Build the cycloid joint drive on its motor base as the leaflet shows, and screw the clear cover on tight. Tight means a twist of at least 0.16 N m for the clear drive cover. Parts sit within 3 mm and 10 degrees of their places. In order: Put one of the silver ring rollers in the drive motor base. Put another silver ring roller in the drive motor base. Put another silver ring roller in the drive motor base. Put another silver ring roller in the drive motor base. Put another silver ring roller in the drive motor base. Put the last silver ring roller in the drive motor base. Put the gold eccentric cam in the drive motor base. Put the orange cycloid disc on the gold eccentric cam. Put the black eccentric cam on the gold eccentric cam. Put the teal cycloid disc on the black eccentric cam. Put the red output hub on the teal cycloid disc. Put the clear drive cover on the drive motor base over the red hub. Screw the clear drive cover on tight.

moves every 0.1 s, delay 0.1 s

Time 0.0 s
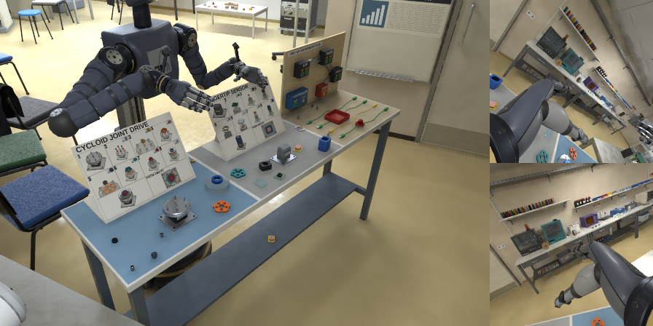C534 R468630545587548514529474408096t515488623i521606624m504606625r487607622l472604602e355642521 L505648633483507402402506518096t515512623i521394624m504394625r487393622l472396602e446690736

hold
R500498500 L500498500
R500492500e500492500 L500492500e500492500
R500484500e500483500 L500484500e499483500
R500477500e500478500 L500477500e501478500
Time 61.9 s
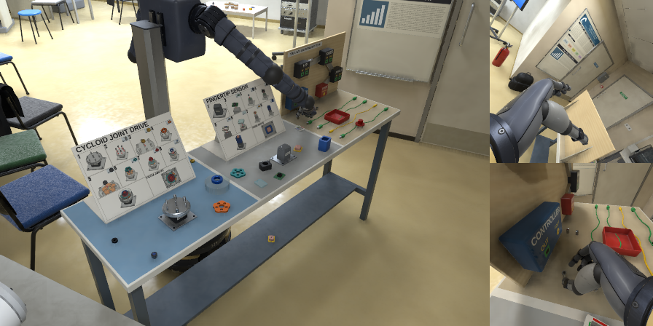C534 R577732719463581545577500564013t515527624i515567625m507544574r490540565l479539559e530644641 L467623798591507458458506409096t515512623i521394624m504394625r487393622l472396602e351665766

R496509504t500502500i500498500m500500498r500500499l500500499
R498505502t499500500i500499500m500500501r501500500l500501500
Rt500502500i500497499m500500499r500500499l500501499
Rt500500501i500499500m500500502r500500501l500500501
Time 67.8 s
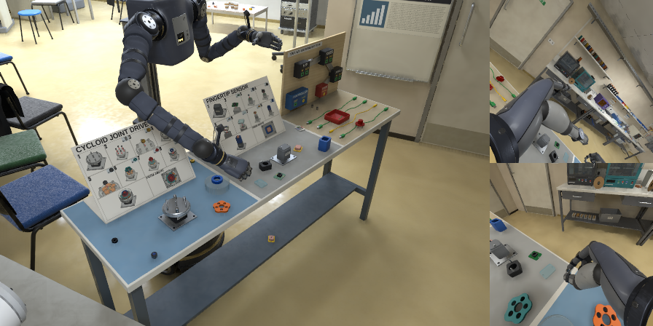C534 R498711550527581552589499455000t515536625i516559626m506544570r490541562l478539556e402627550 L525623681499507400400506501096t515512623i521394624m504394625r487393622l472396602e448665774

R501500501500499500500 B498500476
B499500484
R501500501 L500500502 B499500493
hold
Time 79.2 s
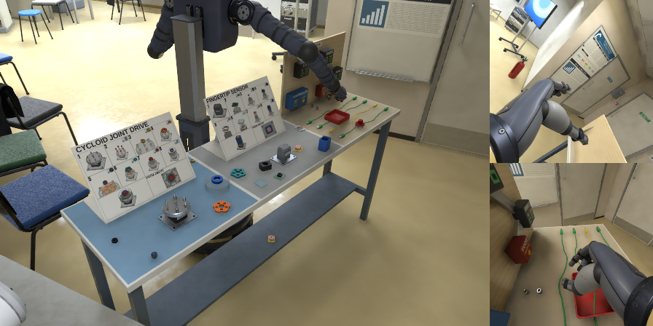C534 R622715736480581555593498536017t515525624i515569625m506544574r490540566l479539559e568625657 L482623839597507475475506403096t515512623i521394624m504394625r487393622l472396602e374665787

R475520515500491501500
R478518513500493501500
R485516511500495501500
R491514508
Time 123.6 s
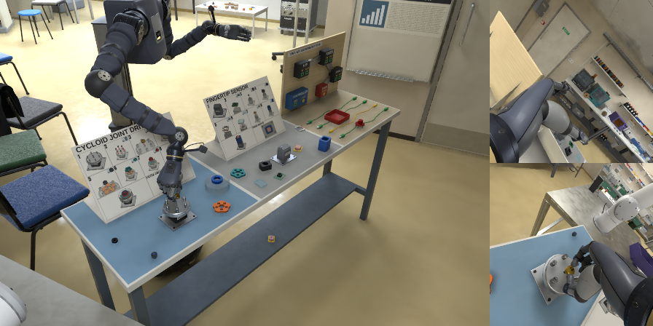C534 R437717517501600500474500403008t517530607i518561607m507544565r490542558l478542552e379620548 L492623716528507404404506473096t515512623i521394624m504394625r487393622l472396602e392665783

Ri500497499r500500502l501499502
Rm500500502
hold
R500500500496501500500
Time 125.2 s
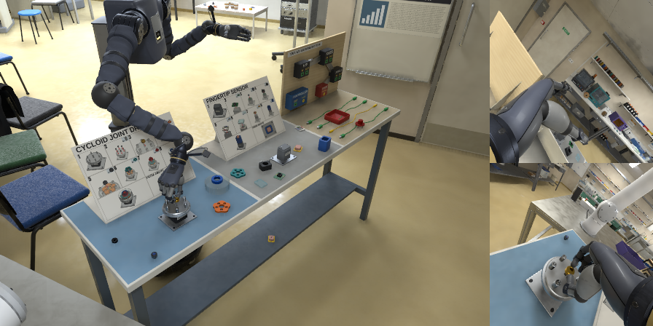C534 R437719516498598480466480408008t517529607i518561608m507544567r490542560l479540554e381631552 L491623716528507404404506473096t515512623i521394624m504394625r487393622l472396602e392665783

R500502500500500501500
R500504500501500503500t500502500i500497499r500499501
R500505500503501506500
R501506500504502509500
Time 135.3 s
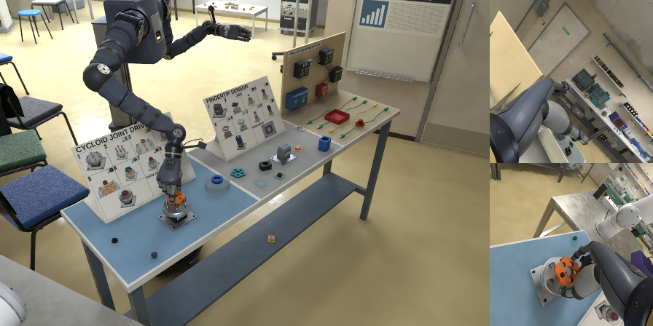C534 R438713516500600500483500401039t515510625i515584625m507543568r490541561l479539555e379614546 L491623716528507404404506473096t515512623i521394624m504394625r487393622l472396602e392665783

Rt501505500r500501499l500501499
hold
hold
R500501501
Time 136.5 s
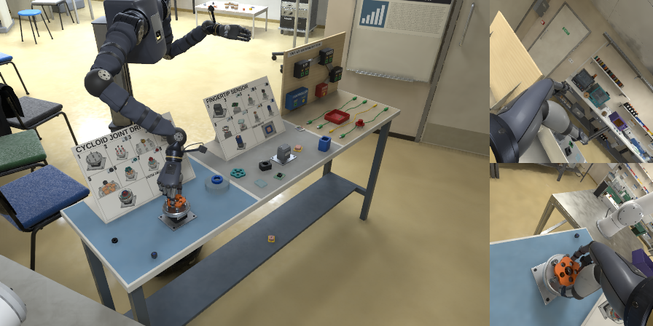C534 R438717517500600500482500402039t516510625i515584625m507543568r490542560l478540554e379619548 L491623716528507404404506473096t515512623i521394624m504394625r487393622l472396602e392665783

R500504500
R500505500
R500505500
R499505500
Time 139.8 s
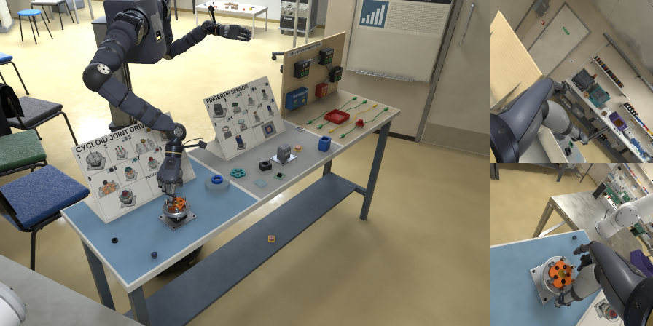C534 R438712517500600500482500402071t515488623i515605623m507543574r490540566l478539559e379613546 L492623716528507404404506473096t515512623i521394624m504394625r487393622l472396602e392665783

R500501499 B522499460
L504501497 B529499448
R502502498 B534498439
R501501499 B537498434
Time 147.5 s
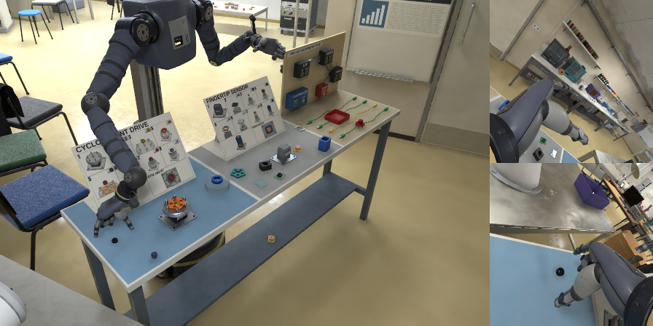C534 R387730488500600500406500467070t515489623i515604624m507543574r490540566l479539559e370641552 L526623656486507401401506514096t515512623i521394624m504394625r487393622l472396602e462665757

R500509498t500509499i500490496l500500501
R500510499t500506495i500493490m500500501r500500501l500500501
R499510499t499509491i500487482
R499512499t500512484i501489486
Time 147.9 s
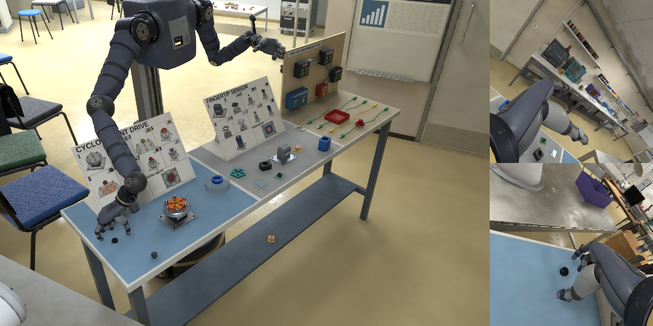C534 R387734487500600501406500467047t516503624i515587622m506543574r490540566l479539560e374644553 L526623656486507401401506514096t515512623i521394624m504394625r487393622l472396602e462665757

R500515499499500499500t500510486i501490492
R500514500t501511490
R500510501t501509496i501495500
R500505500t500504499i501495498m500500499r500500499l500500499
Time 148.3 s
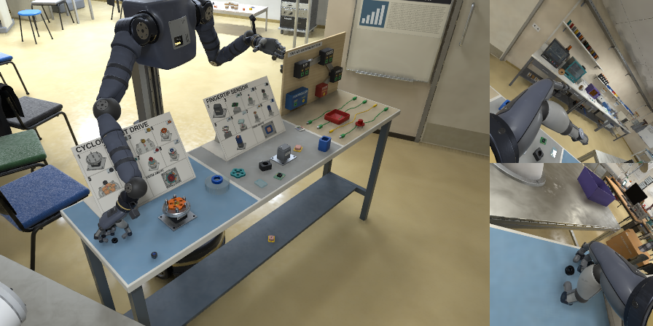C534 R387740486501600500406501467025t516518607i516573608m506543574r490540566l479539560e379647554 L526623656486507401401506514096t515512623i521394624m504394625r487393622l472396602e462665757

Rt501510497i502487495m500500497r500500497l500500497
Rt501517494i503481491l501500497
Rt502517494i503484493m500500497r500500497
Rt500495502i498509505m500500502r500500502l500500502
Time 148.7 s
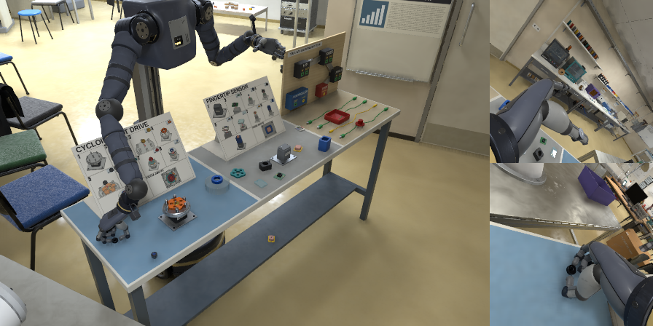C534 R387741487501600500406501467009t517529604i519561603m506543572r490540564l479539557e380648555 L526623656486507401401506514096t515512623i521394624m504394625r487393622l472396602e462665757

Rt500494502i498511506r500500502l500500502
R500501500500501501500t500493502i498513505
Rt500496501i499508502r500500501l500500501
R499503500t500499500
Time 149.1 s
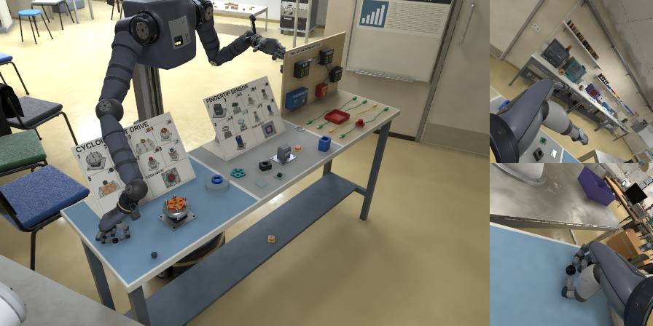C534 R387741486500600499405500468018t517523606i517570607m506543574r490540565l479539559e381648554 L526623656486507401401506514096t515512623i521394624m504394625r487393622l472396602e462665758

R499503500t500501500i499504502
Ri499503502
hold
Rt500501500
hold
Rt500501500i499502503
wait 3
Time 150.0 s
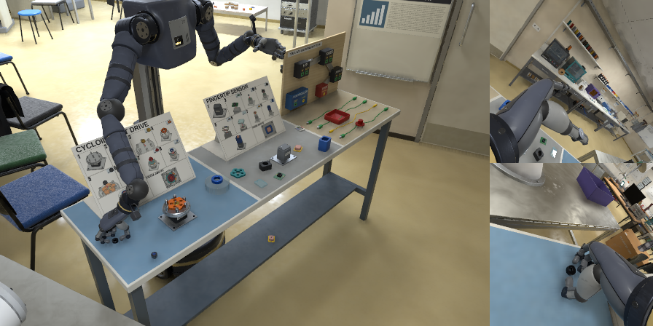C534 R387741486499600499405499468018t517524606i517570608m506543574r490540566l479539560e381648554 L526623656486507401401506514096t515512623i521394624m504394625r487393622l472396602e462665757

hold
hold
hold
hold
hold
hold
hold
hold
hold
hold
hold
hold
hold
hold
hold
hold
hold
hold
hold
hold
hold
Ri499503502
hold
hold
Rt500499500
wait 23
R500501499500500500500
hold
hold
Ri500502501
R500500500500500500500
hold
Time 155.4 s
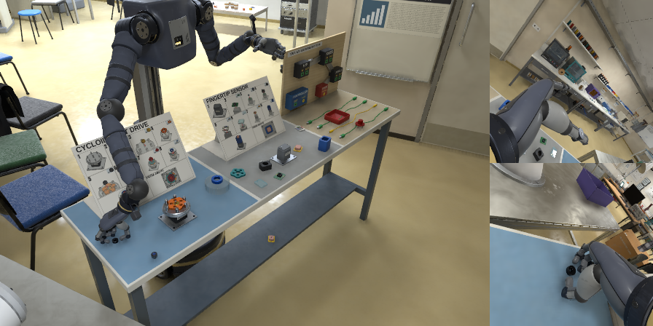C534 R387740486499600499405499468018t517524606i517571608m506543574r490540566l479539560e381648554 L526623656486507401401506514096t515512623i521394624m504394625r487393622l472396602e462665757

R499501499i500501500
hold
hold
hold
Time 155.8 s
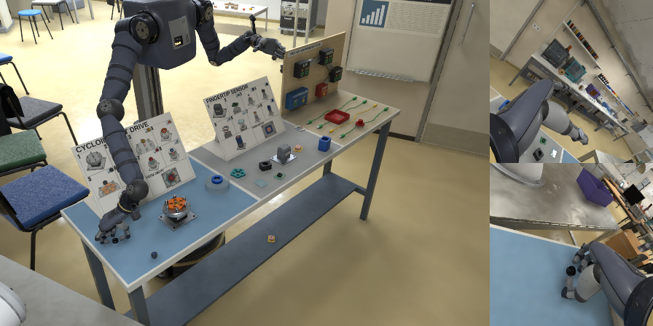C534 R387740486499600499405499468019t517523606i517571608m506543574r490540566l479539560e381648554 L526623656486507401401506514096t515512623i521394624m504394625r487393622l472396602e462665757

Ri499500500
hold
R500498501i500499500
R500493502501500499500
R500486502
R500480502
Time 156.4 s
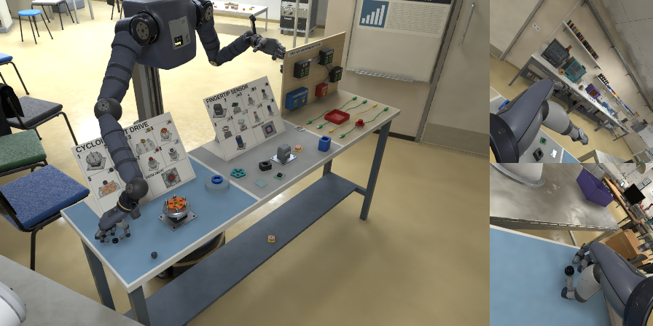C534 R387738486500600500405500468019t517523606i517571608m506543574r490540566l479539560e379647554 L526623656486507401401506514096t515512623i521394624m504394625r487393622l472396602e462665757

R500479503
R501483504
R501489503
R500494501
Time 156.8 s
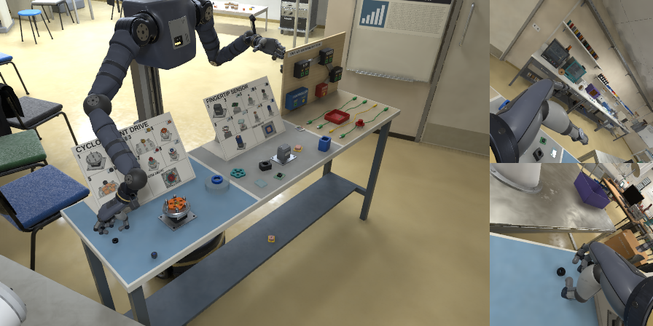C534 R387730488500600499405500468019t517523606i517571608m506543574r490540566l479539560e370642553 L526623656486507401401506514096t515512623i521394624m504394625r487393622l472396602e462665757

hold
hold
R500509497501500500500
R500519495
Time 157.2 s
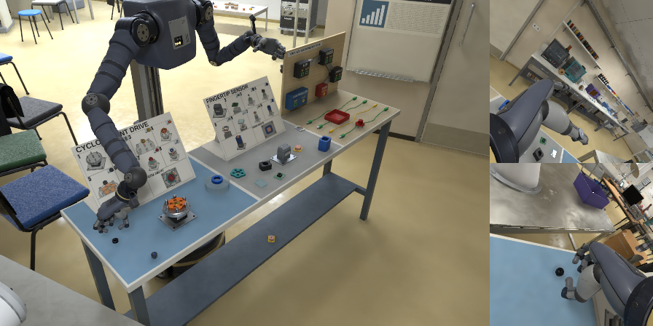C534 R387730488500600500405500468019t517523606i517571608m506543574r490540566l479539560e370641553 L526623656486507401401506514096t515512623i521394624m504394625r487393622l472396602e462665757

R501523496
R501521498
R500517500
R500511500
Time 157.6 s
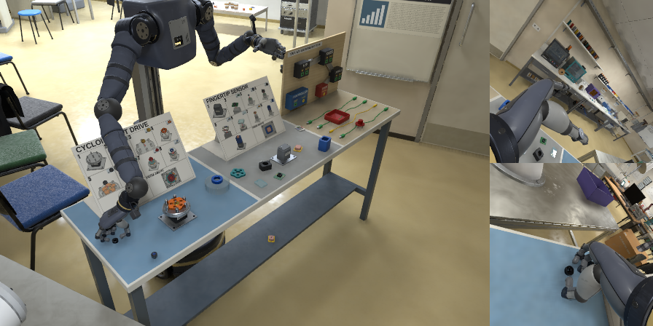C534 R388739486500600501405500468019t517523606i517571608m506543574r490540566l479539560e379647554 L526623656486507401401505514096t515512623i521394624m504394625r487393622l472396602e462665757

R500505500
hold
hold
hold
R500502501500499499500t501508500i501492501
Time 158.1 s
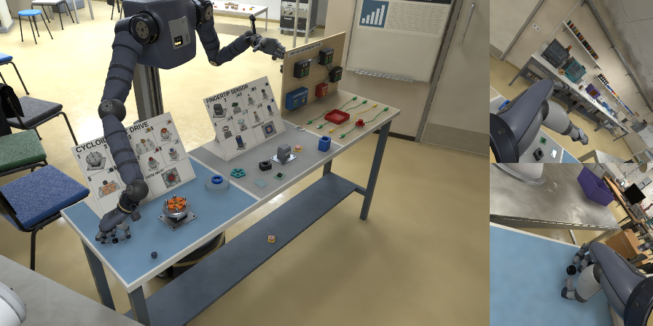C534 R387741486499600500405500468018t517523606i517570607m506543574r490540566l479539560e382648554 L526623656486507401401506514096t515512623i521394624m504394625r487393622l472396602e462665757

Rt501512500i501489501
R501502500i501489501
Rt500505500i500498500
Rt500496499i500499499r500500499
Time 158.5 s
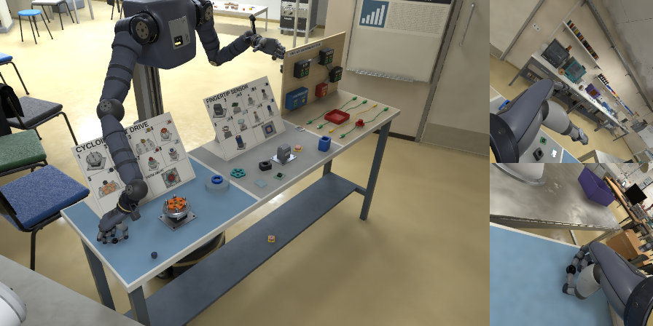C534 R387741486500600500406500467007t517531607i518562608m506543574r490540566l479539560e381648555 L526623656486507401401506514096t515512623i521394624m504394625r487393622l472396602e462665757

Rt500498498i501497498m500500497r500500497l501500497
R501501500t500498498
R501496501500499500500t500502499i500496500m500500497r500500497
R501490501500498500500t500504499i500497500m500500497r500500497l500500497
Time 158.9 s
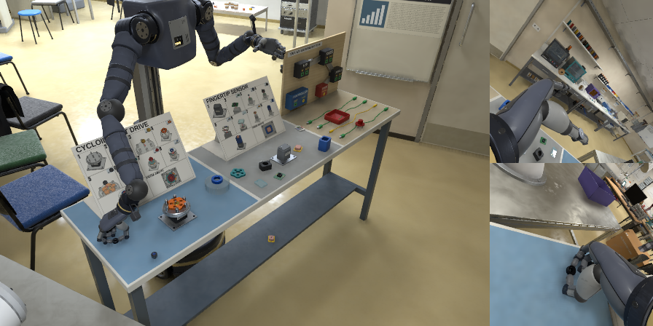C534 R388741486500600500406500467009t517528606i518561607m506543571r490540563l479539557e380648555 L526623656486507401401506514096t515512623i521394624m504394625r487393622l472396602e462665757

R502483501500497500500i500497499m500500497r500500497
R506479503500493500500t501503499i501495498m500500497r500500497
R513477506500484500500m500500497l500501498
R519477509499475499500m500500497r500501498e468476494
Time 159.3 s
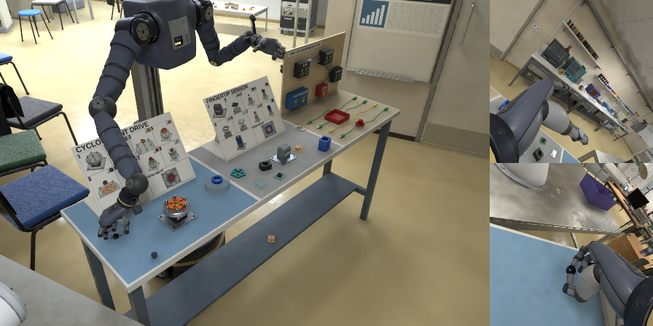C534 R389734487500600500408500461007t517530606i518562608m506543568r491540560l479539555e373644554 L526623656486507401401506514096t515512623i521394624m504394625r487393622l472396602e462665757

R523483511499470499500
R525490513500469499500
R525493512500468499500t499502499m500501499r499501499l500501499
R523492511500468500500
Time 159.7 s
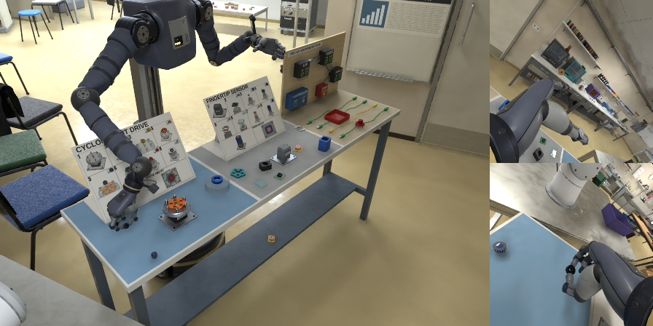C534 R399727491501600499432500427007t518531606i518562608m507543565r491541558l479540553e361635552 L526623656486507401401506514096t515512623i521394624m504394625r487393622l472396602e462665757

R520491510501468501500
R518490511501469502500
R523488515501469501500
R529486520500468499500
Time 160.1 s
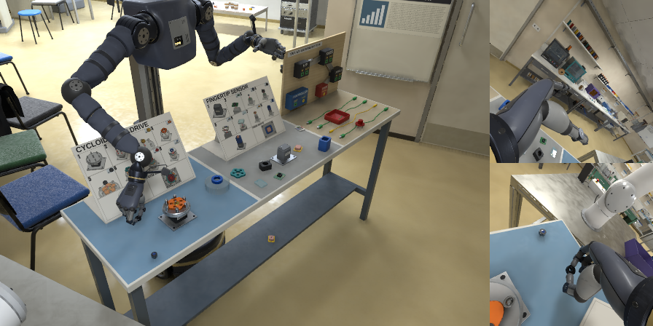C534 R408723496499600500475500403008t518531607i518562608m506544564r490541558l478541552e357626550 L526623656486507401401506514096t515512623i521394624m504394625r487393622l472396602e462665757

R531486521500468499500
R532487521500469499500
R532487520500469499500
R531488520500469500500
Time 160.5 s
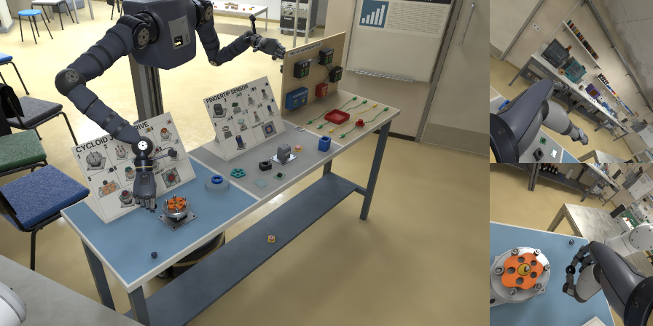C534 R421717505500600500523500403008t518531607i518562608m506544564r490541558l478541552e355618547 L526623656486507401401506514096t515512623i521394624m504394625r487393622l472396602e462665757

R529493518500470500500
R526500516501473499500
R518508511501482499500
R510512506500491499500
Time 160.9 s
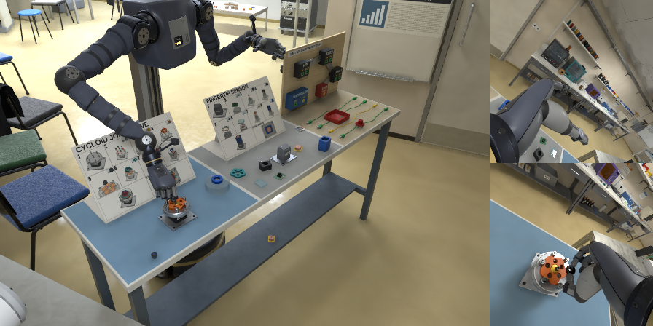C534 R434714514500600500564500423008t518531607i518562608m506544564r490541558l478541552e357616546 L526623656486507401401506514096t515512623i521394624m504394625r487393622l472396602e462665757

R504509502
R500503500500499500500
hold
hold
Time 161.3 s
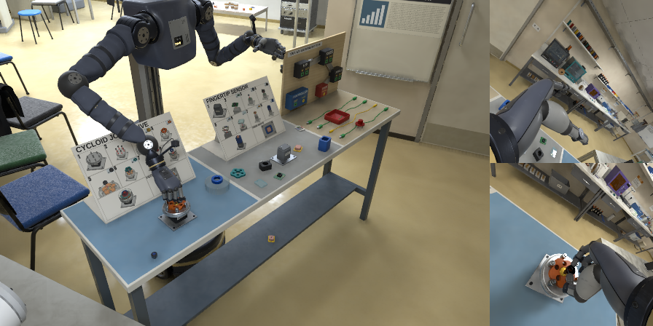C534 R437718516500600500570500429008t518531607i518562608m506544564r490541558l478541552e357620547 L526623656486507401401506514096t515512623i521394624m504394625r487393622l472396602e462665757

R500501499500502500500
R499503498
R499504499500501500500
R499504499500501500500
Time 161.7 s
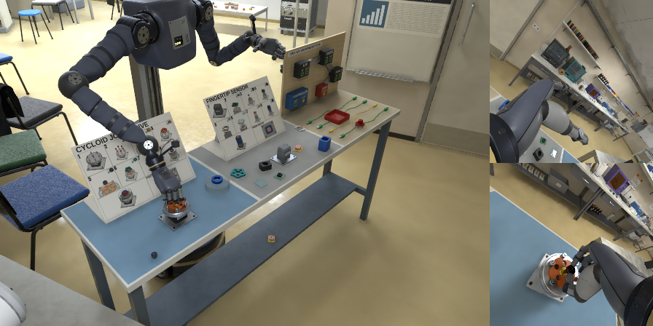C534 R436718515500600500569500428008t518531607i518562608m506544564r490541558l478541552e358620547 L526623656486507401401506514096t515512623i521394624m504394625r487393622l472396602e462665757

R500504500
R501504500
hold
hold
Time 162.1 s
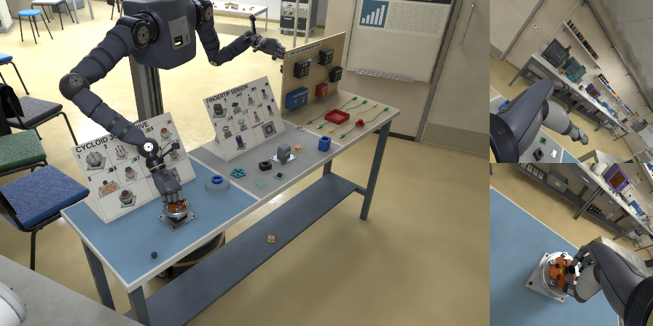C534 R436721515500600500569500427008t518531607i518562608m506544564r490541558l478541552e358623547 L526623656486507401401506514096t515512623i521394624m504394625r487393622l472396602e462665757

hold
R499501500
R499504500
R500506500
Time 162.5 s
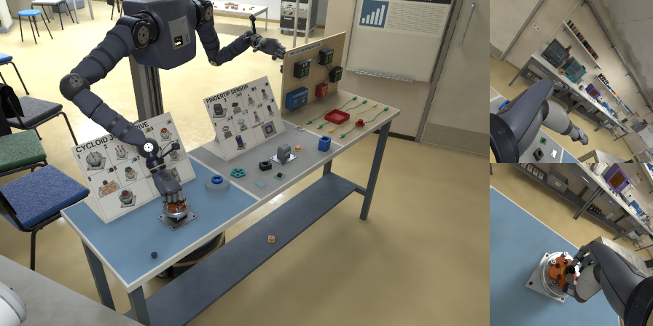C534 R436721515500600500568500427008t518531607i518562608m506544564r490541558l478541552e358623548 L526623656486507401401506514096t515512623i521394624m504394625r487393622l472396602e462665757

R500505500
R500504501
Rt500500499r500501500
Rm500500501r500501501l501500501
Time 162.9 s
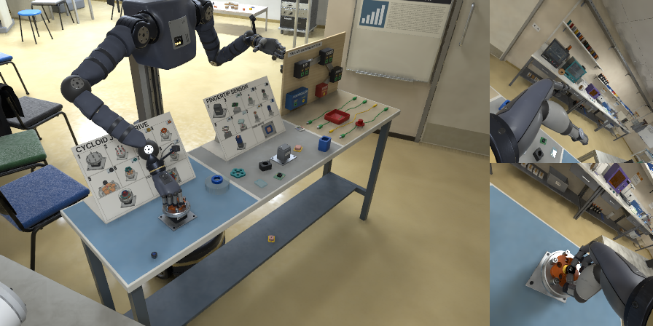C534 R436723515500600500569500427007t518531607i518562608m506544564r490541558l478541552e358625548 L526623656486507401401506514096t515512623i521394624m504394625r487393622l472396602e462665757

Rm500500502
Rt500502499r500500501
R499500500500499500500t500501500i500498499m500500501
Rt500501500i500501500m500500499r500500499l500500499
